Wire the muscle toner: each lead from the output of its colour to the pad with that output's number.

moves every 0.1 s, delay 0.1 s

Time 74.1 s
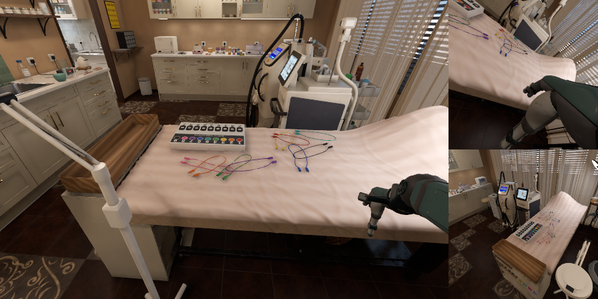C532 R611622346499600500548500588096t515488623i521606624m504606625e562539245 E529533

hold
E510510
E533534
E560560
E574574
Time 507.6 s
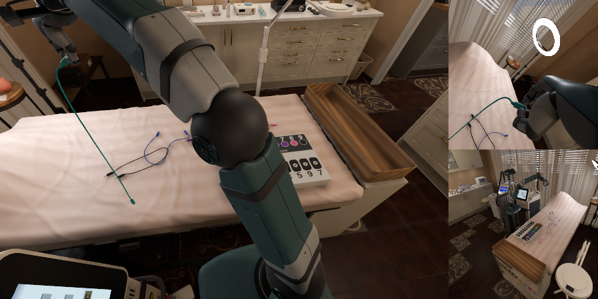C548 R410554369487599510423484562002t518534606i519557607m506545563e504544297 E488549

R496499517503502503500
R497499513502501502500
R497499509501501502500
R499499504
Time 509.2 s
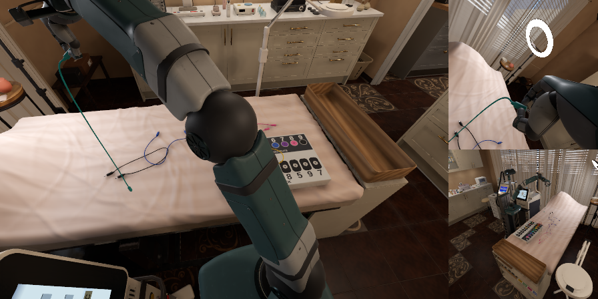C548 R408554375484598513426479563002t518534606i519557607m506545563e502546300 E488549

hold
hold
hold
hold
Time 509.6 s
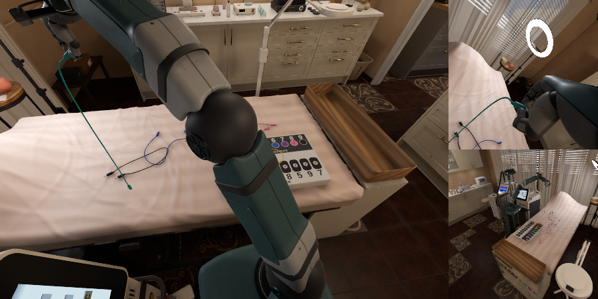C548 R408554375484598513426479563002t518534606i519557607m506545563e502546300 E488549

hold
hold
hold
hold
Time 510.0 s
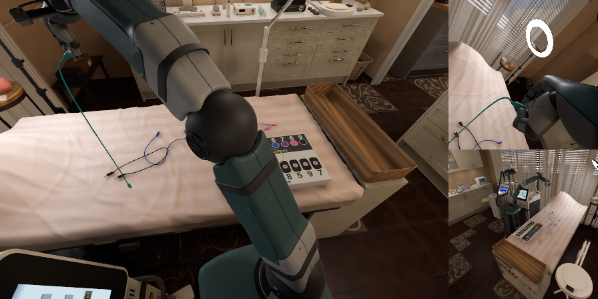C548 R408554375484598513426479563002t518534606i519557607m506545563e502546300 E488549

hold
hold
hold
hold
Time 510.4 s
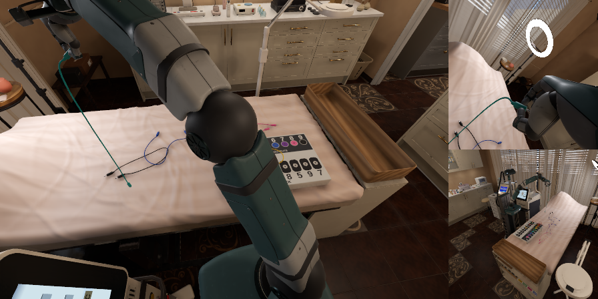C548 R408554375484598513426479563002t518534606i519557607m506545563e502546300 E488549

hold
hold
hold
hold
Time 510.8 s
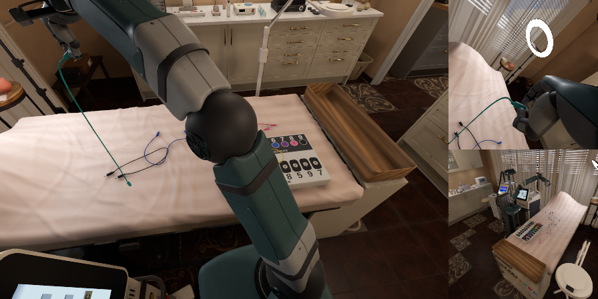C548 R408554375484598513426479563002t518534606i519557607m506545563e502546300 E488549

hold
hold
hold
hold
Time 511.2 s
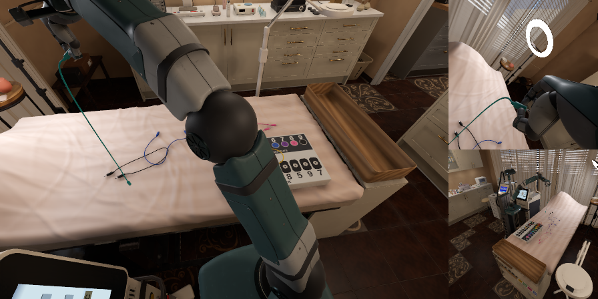C548 R408554375484598513426479563002t518534606i519557607m506545563e502546300 E488549

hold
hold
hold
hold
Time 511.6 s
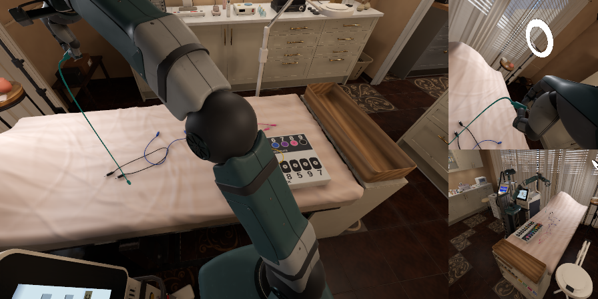C548 R408554375484598513426479563002t518534606i519557607m506545563e502546300 E488549

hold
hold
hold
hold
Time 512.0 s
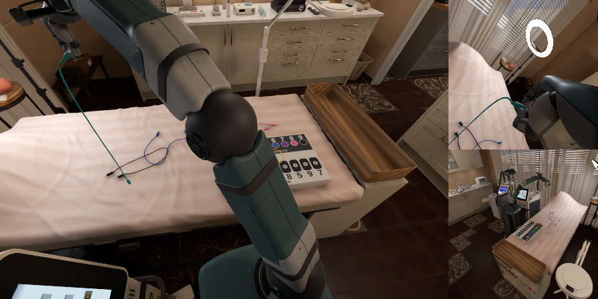C548 R408554375484598513426479563002t518534606i519557607m506545563e502546300 E488549

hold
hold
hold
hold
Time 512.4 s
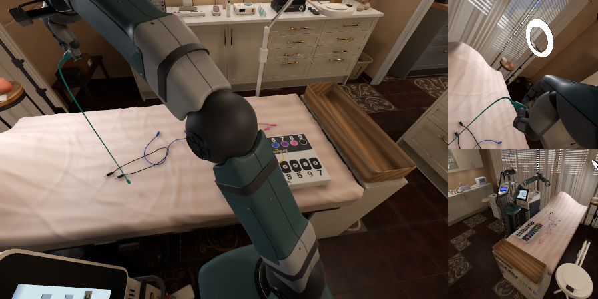C548 R408554375484598513426479563002t518534606i519557607m506545563e502546300 E488549

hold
Rt499502500i501495497
hold
hold
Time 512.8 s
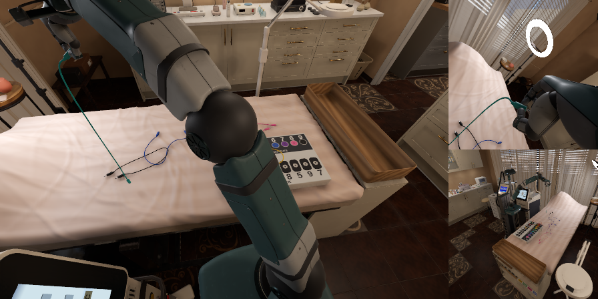C548 R408554375484598513426479563002t518534606i519557607m506545563e502546300 E488549

hold
hold
hold
hold
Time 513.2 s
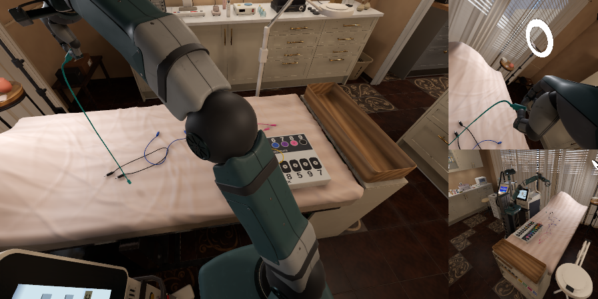C548 R408554375484598513426479563002t517533607i519556607m506545563e502546300 E488549

hold
hold
hold
Rt501503498i501496498
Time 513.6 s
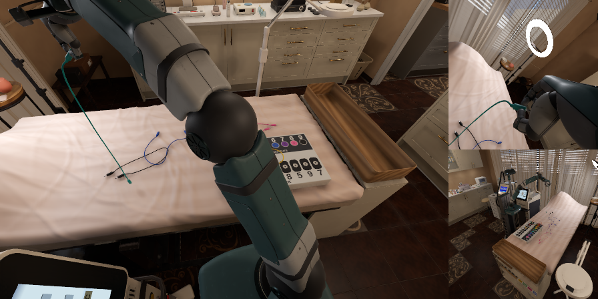C548 R408554375484598513426479563002t517533607i519556607m506545563e502546300 E488549

hold
hold
hold
hold
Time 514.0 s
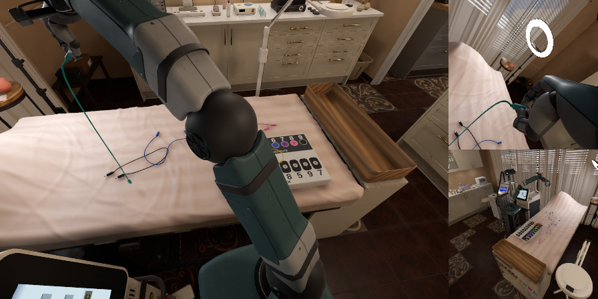C548 R408554375484598513426479563001t518534606i519556607m506545563e502546300 E488549

hold
R502505501498500498500
R505512502496500495500
R510518505494501493500
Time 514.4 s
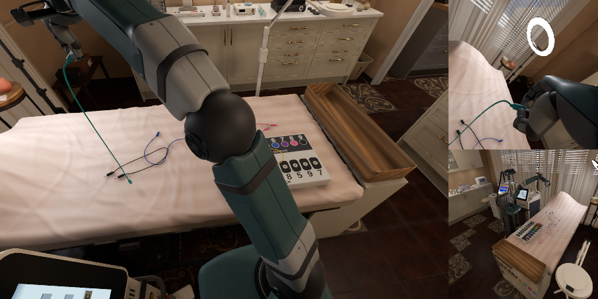C548 R408556375486598512425482564001t518534606i519556607m506545563e501547301 E488549

R518523507492503491500
R529527510493505492500
R537528513495506494500
R542528513497507497500t501503499
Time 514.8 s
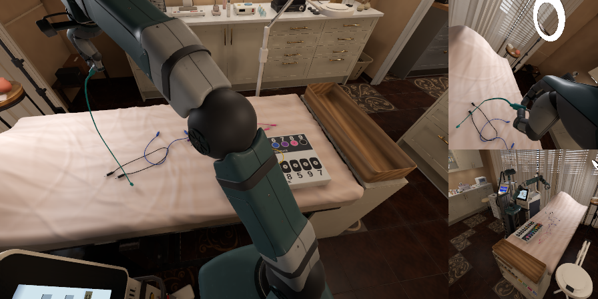C548 R418567378498600502428497569001t518534606i519556607m506545563e502548303 E488549

R542529513499507499500t501504498i501495497
R541532513499507499500t501505498i501494497
R539534512500506499500t501506497i501493496
R535538511500506500500t501507497
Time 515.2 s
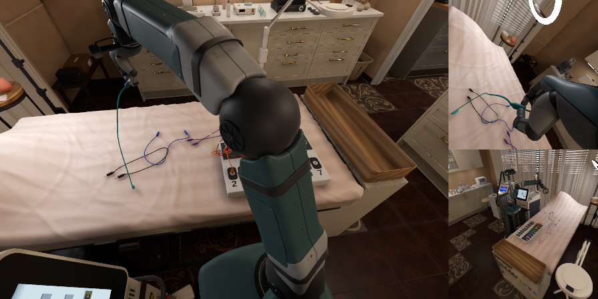C548 R436580383500600500435500576001t518534606i519556607m506545563e513540298 E488549

R532541510500506500500t501508496i501492495
R527544508500505500500
R524546507500504499500
R522548506500503499500t501507497i502492496
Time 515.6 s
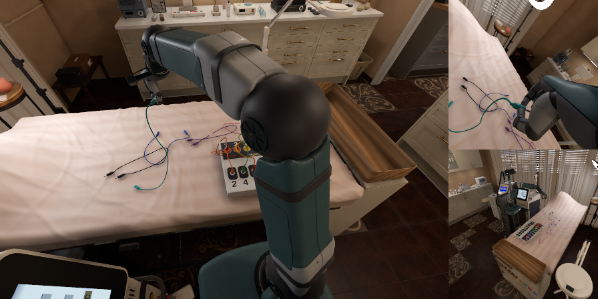C548 R448598387500600500441500581001t518534606i519556607m506545563e520537294 E488549

R519548505500503500500t500504499i501495498
R519549505500504500500
R520549505500504500500
R521548505500504500500
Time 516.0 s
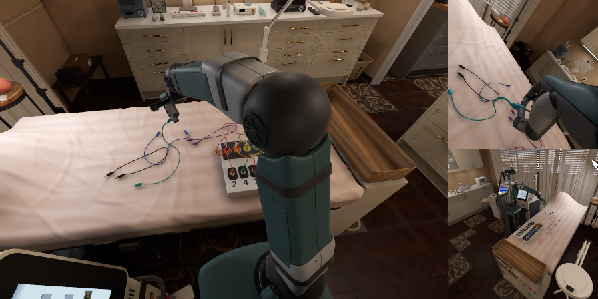C548 R456620389500600500446500584001t518534607i519556608m506545563e521538296 E488549

R522547505500504500500
R522547505500504500500
R523547506500504500500
R523546506501504500500
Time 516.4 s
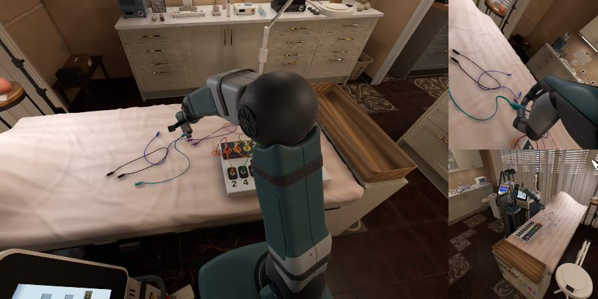C548 R465641391500600500451500587001t518534607i519556608m506545563e520540302 E488549

R524546506501504500500
R524547505500505500500
R524547505500505500500
R522548505500504500500
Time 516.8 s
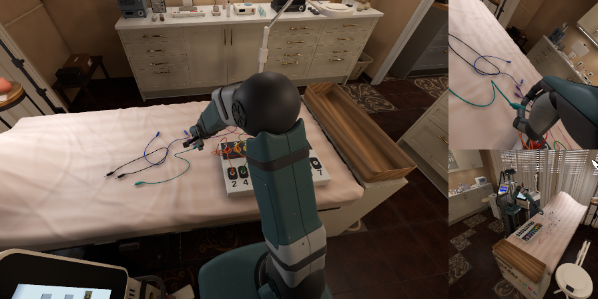C548 R475661393500600500457500590001t518534607i519556608m506545563e518545311 E488549

R519549504500503500500
R515549504500503500500
R510547503
R506542501
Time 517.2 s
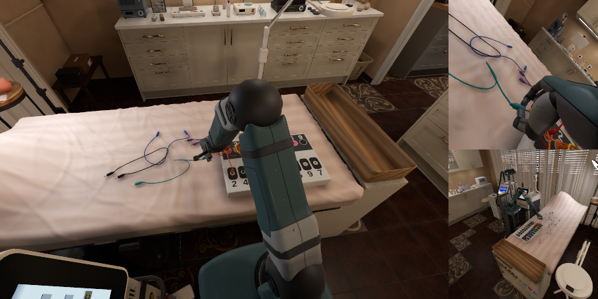C548 R483685395500600500462500592001t518534607i519556608m506545563e515558326 E488549

R503536500t501504498
R501528500
R500520501
R500510500500500500500
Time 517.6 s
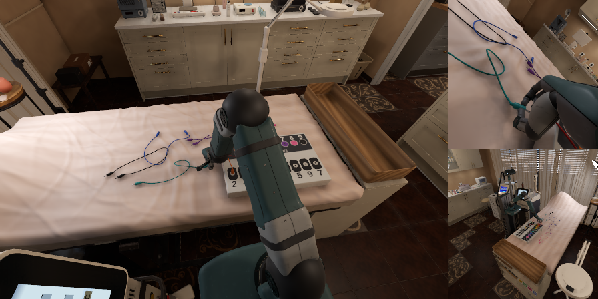C548 R483697395500600500462500593001t518534607i519556608m506545563e513566333 E488549

hold
R501500500
hold
hold
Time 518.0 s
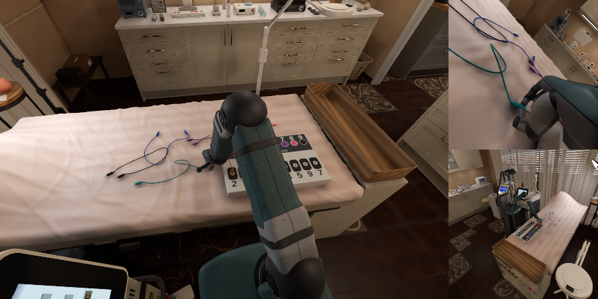C548 R483698395500600500462500593001t518534606i519556608m506545563e512567333 E488549

R500500500
Rt500502499i500498499
Rt499500500i500499500
Rt500498500i500502500
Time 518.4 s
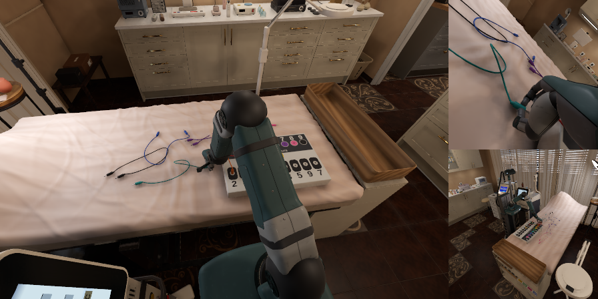C548 R483698395500600500462500593001t518534607i519556608m506545563e512567333 E488549

Rt500495501i500504500
Rt499489499i498513499m500499503
Rt498483503i497523502m500500506
Rt497486503i497520504m500500506
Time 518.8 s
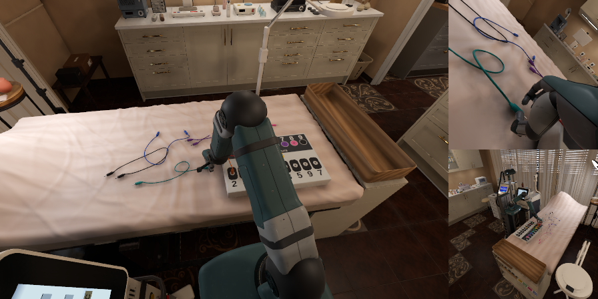C548 R483698395500600500462500593013t518526607i518564608m506544565e512567333 E488549

Rt498489504m500500506
Rt499495502m500499505
Rm500499504
Rm500500503
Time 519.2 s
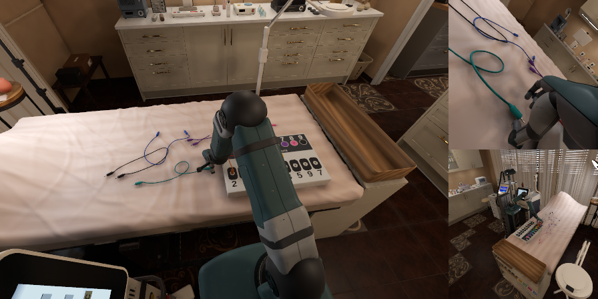C548 R483698395500600500462500593034t515513611i515581612m506543573e512567333 E488549

hold
R500499500
R500498500
R500497500
R500496500
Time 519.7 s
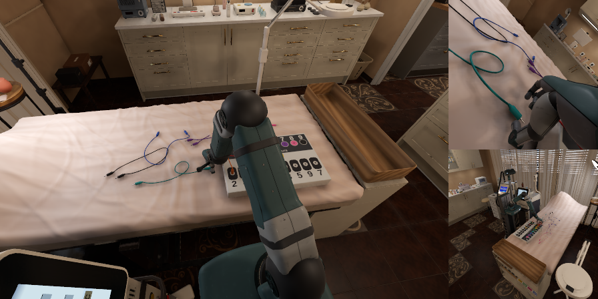C548 R483698395500600500462500593035t515512611i515581612m506544574e512567333 E488549

R500492500
R500485500
R500480500500501501500
R501477499499502502500
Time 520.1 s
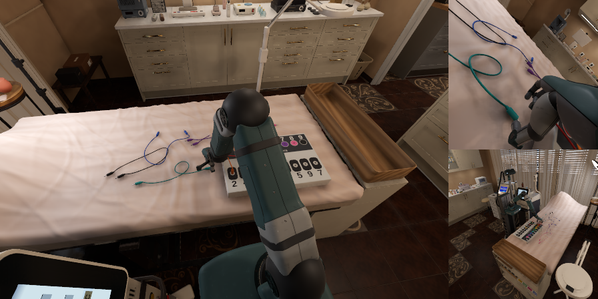C548 R483694395500600500462500593035t515512611i515581612m506544574e513564331 E488549

R492476497499503503500
R478478492498503505500
R464485487498501506500
R456493484497500506500
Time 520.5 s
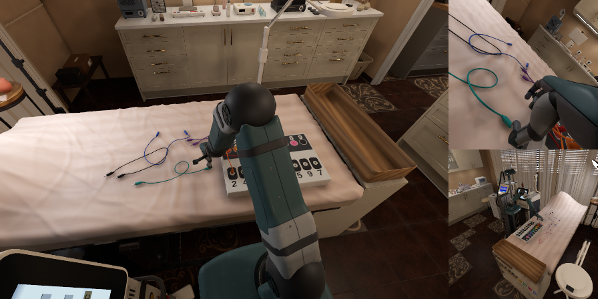C548 R479684393495600499466500594035t515512611i515581612m506544574e514558325 E488549

R452498483497499507500
R451500482498499507500
R451500482498499507500
R451500482497499507500
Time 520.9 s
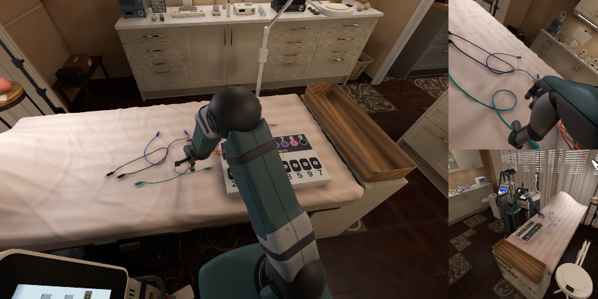C548 R459682386486599495465500594035t515512611i515581612m506544574e506558321 E488549

R451501481497499507500
R450500481498499507500
R450500481498499507500
R451500481497499507500
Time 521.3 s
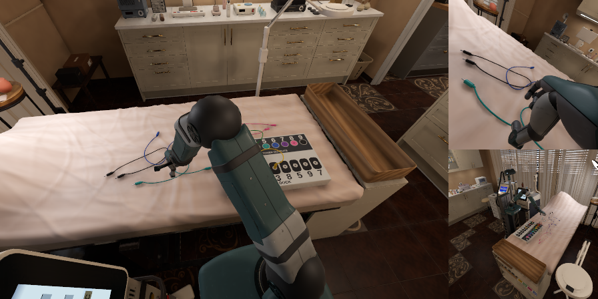C548 R438682379476597491464500593035t515512611i515581612m506544574e497561318 E488549

R451501481497499506500
R452503481497499507500
R457508483498499507500
R466516487498500506500
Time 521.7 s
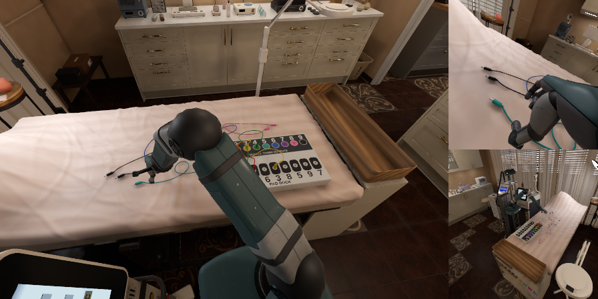C548 R417683371467594486462500593035t515512611i515581612m506544574e488566315 E488549

R476521491498500504500
R486521494499500503500
R493515497
R498507499
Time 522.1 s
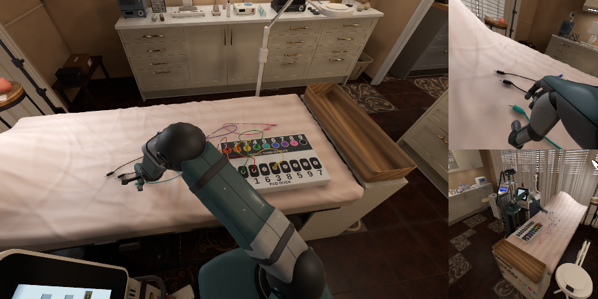C548 R405692366462591484462500593035t515512611i515581612m506544574e480576316 E488549

R500501500500501501500
hold
R500500500500500500500
Rt502511496i502489496
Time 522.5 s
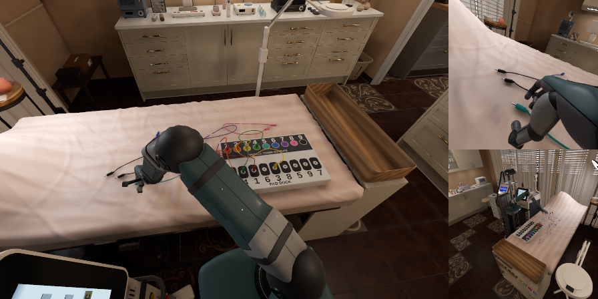C548 R404693366461591484463500593035t515512611i515581612m506544574e480576316 E488549

Rt502512496
Rt501510496i501491497
Rt500503499i500497499
Rt499500498i501493497m500500499
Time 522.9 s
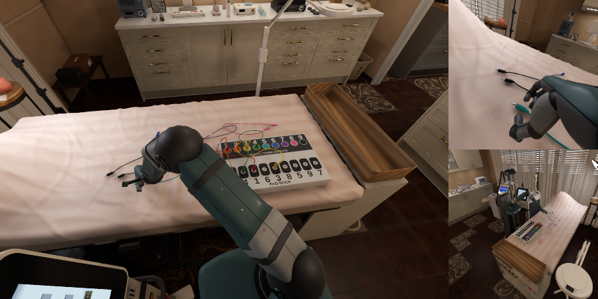C548 R404693366461591484463500593019t517523607i517570608m506544574e480576316 E488549

Rt499497500i500499500m500499500
Rt500502499m500499500
Rt501507498i501495498m500500499
Rt501503500i500501500m500501500
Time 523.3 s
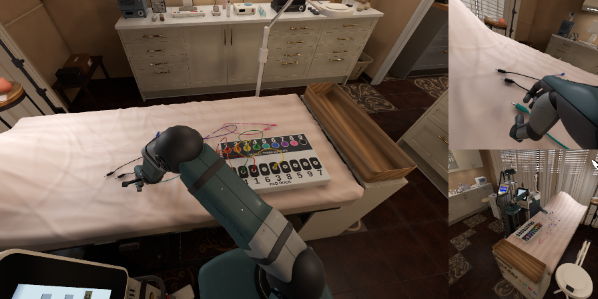C548 R404693366461591484463500593018t516523606i517568608m506543574e480576316 E488549

hold
R500503503m500500501
R498508508500501500500
R497513510
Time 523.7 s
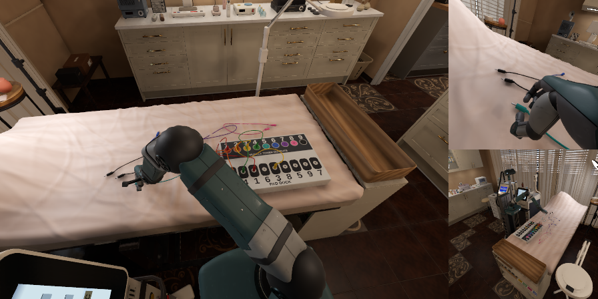C548 R404694367461591484463500593015t517526606i517568608m506544574e479578317 E488549

R497514509500501500500
R498512506
R500510502
R500507501
